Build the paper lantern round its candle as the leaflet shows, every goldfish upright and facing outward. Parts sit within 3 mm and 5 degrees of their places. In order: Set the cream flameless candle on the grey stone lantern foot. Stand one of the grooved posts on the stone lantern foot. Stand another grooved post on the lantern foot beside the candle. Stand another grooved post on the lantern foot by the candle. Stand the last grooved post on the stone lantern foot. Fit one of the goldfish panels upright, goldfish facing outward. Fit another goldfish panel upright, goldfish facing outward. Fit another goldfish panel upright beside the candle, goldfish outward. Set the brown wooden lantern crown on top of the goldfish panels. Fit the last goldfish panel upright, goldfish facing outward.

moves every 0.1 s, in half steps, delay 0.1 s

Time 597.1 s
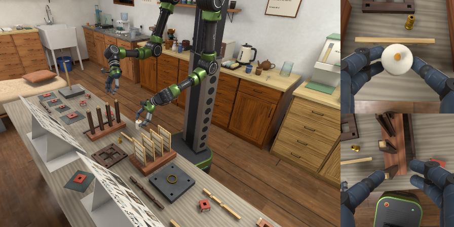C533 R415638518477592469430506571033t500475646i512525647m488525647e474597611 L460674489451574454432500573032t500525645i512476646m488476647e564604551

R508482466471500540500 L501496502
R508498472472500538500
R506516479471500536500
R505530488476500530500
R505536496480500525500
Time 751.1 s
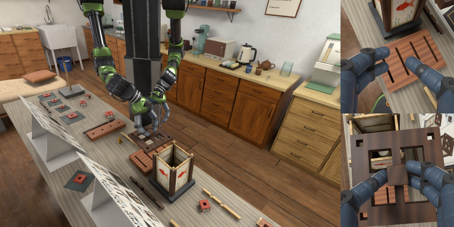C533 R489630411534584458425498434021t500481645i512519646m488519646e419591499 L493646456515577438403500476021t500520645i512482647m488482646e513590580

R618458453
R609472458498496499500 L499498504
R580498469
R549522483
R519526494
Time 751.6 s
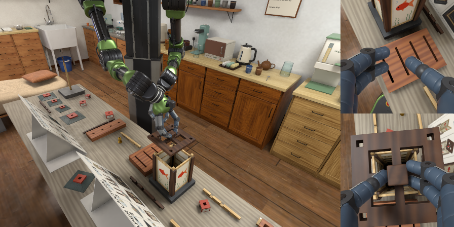C533 R509627403535584458426497433021t500481645i512519646m488519646e431579488 L493646456515577438403500476021t500520645i512482647m488482646e513589580

R504518501
hold
hold
hold
hold
hold
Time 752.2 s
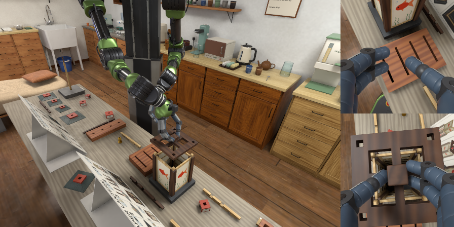C533 R510629403535584458426497432021t500481645i512519646m488519646e432578487 L493646456515577438403500476021t500520645i512482647m488482646e513589580

hold
R497496503 L496498501
hold
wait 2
R499516502
R500538500
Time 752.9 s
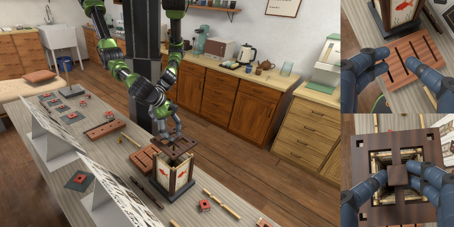C533 R510629403535584458426497432021t500481645i512519646m488519646e432578487 L493646456515577438403500476021t500520645i512482647m488482646e513590580

R500560500501498498500
R500568500
R499562502
R499548502
R499534502
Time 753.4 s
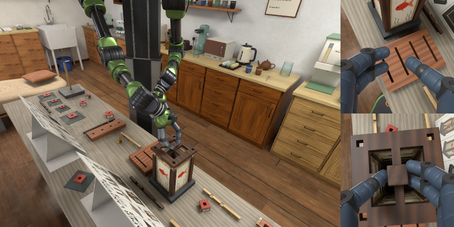C533 R510640402536584459427498432021t500481645i512519646m488519646e432576485 L493646456515577438403500476021t500520645i512482647m488482646e513590580

R499524502
R497522505
R497520505
R497516503
hold
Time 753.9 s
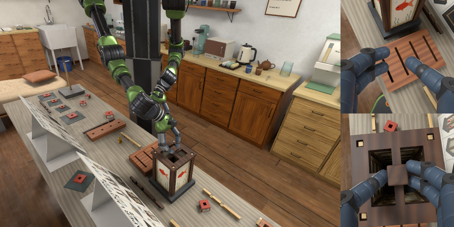C533 R510646402536584459427498432021t500481645i512519646m488519646e434573484 L493646456515577438403500476021t500520645i512482647m488482646e514590580

R499502502
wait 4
Rt500507498i500494498m500493498
Rt500499500i500499500m500499500
Rt500499500i500502500m500502500
Rt500498500i500503500m500503500
Rt500497500i500504500m500504500
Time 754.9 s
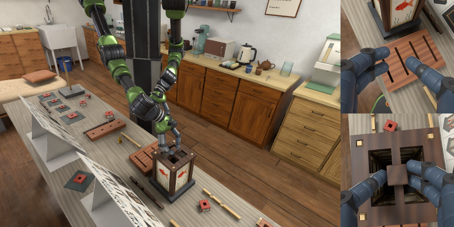C533 R510647402536584459427498432024t500479646i512521647m488521647e434573483 L493646456515577438403500476021t500520645i512482647m488482646e513590580

Rt500491500i500507500m500508500
Rt500492500i500505500m500508500
Rt500495500i500504500m500508500
Rm500506500
Rm500501500
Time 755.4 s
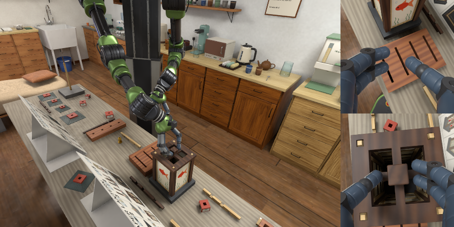C533 R510647402536584459427498432040t500471646i512527647m488530646e434573483 L493646456515577438403500476021t500520645i512482647m488482646e513590580

R497490503m500499500
R494476506m500498500
R491454511m500497500
R484430517m500498500
R478412524
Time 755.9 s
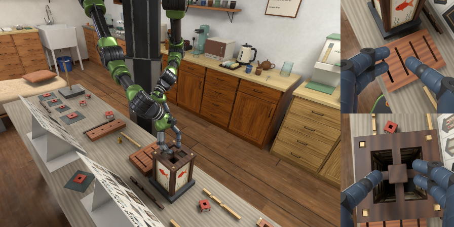C533 R509643403536584459427498432040t500471646i512528647m488529646e433575485 L493646456515577438403500476021t500520645i512482647m488482646e513590580

R472396532
R467390535
R466390538
R467402535
R473420529
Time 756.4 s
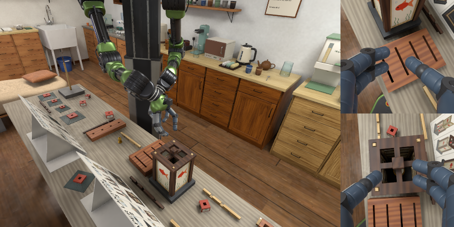C533 R504621409537584459427498432040t500471646i512528647m488528646e426585494 L493646456515577438403500477021t500520645i512482647m488482646e513590580

R481444520
R489466512
hold
hold
hold
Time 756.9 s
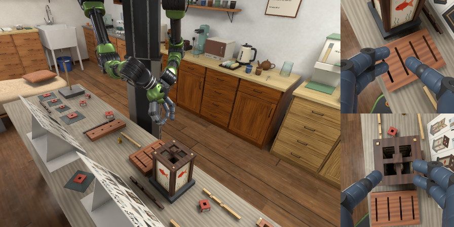C533 R501614412536584459427498432040t500471646i512528647m488528646e425586495 L493646456515577438403500476021t500520645i512482647m488482646e513590580

hold
hold
hold
hold
hold
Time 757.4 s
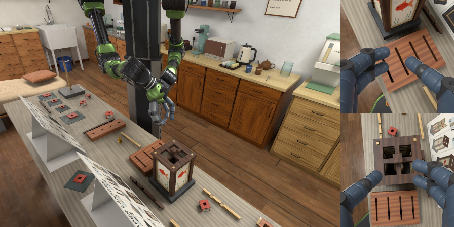C533 R501614412536584459427499432040t500471646i512528647m488528646e425586495 L493646456515577438403500476021t500520645i512482647m488482646e513590580

hold
hold
hold
hold
hold
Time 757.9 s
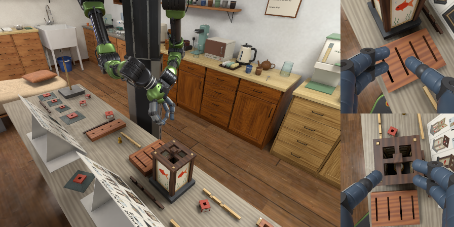C533 R501614412536584459427499432040t500471646i512528647m488528646e425586495 L493646456515577438403500476021t500520645i512482647m488482646e513590580

done
